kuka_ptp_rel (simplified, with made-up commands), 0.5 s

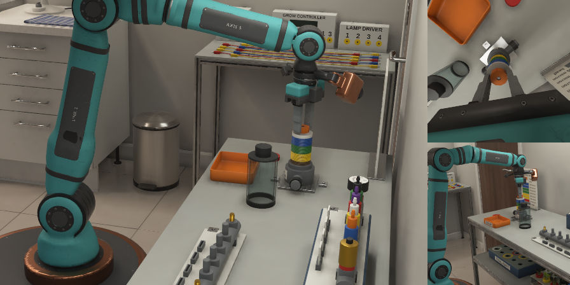R joints -18 6 96 0 77 39, 686 202 165, 0 0 -100, 36 93 0, 35. Camera 1161 -1556 767, -36 87 -34, 92 39 2

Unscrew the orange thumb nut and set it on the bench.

PTP_REL {A1 -0.03, A2 0.06, A3 -0.21, A4 -0.04, A5 0.25, A6 -56.30}
GRIP(25.1)
